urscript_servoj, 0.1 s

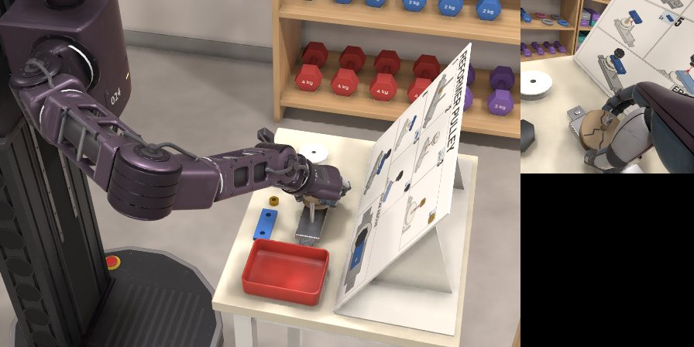R joints 102 45 -123 109 70 -24 59, 496 -65 37, -15 32 -93, 91 42 0, 52, tips 13 7 104, 20 71 105, 5 72 105, -9 34 55, -18 33 50. Torso joints 573. Base. Camera 643 -1116 1063, -17 72 -68, 98 21 -3
servoj([1.7716, 0.7882, -2.1538, 1.9075, 1.2250, -0.4149, 1.0287])
rq_move(91)
set_thumb([0.013, 0.007, 0.104])
set_index([0.020, 0.071, 0.105])
set_middle([0.005, 0.072, 0.105])
set_ring([-0.009, 0.034, 0.055])
set_little([-0.018, 0.033, 0.050])
set_torso([0.573])
set_base([0.000, 0.000, 0.0000])

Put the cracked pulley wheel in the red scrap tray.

rq_move(146)
set_thumb([0.014, 0.025, 0.103])
set_index([0.019, 0.062, 0.105])
set_middle([0.005, 0.064, 0.104])
set_ring([-0.009, 0.034, 0.053])
set_little([-0.018, 0.033, 0.049])
set_base([0.000, 0.000, -0.0003])
